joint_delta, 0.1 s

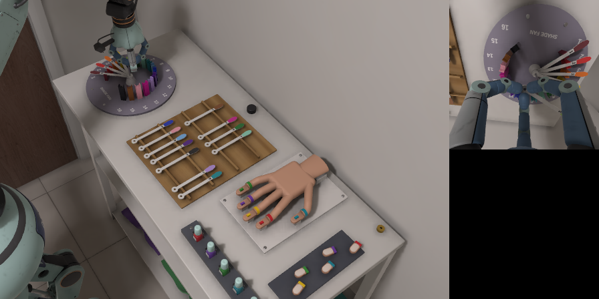R joints -29 41 86 -5 46 -38, 484 275 892, 1 0 -100, 33 94 0, 10, tips 0 -12 132, 12 7 133, -11 7 133. Torso joints 281. Base. Camera 78 -766 1829, 37 52 -77, 82 -57 0

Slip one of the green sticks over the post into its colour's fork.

R478513476505512513490t500502498i496498498m504498497 B500500500
